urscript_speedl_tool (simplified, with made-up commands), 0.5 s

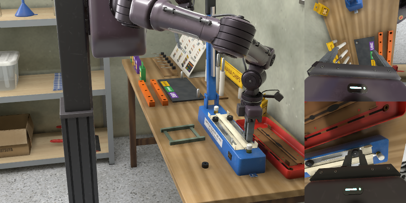R 325 643 1241, 0 100 0, 3 0 -100, 20. L 174 446 1744, 21 98 -7, -97 22 7, 110. Base. Camera 726, 0 38 92, 100 1 0

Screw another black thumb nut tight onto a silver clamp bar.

right: speedl(in_tool([-0.002, 0.000, 0.000, 0.00, 0.00, 2.25]), a=5)
right: rq_move(255)
left: speedl(in_tool([0.000, 0.000, 0.000, 0.00, 0.00, 0.00]), a=5)
left: rq_move(0)
set_base([0.000, 0.000, 0.000])
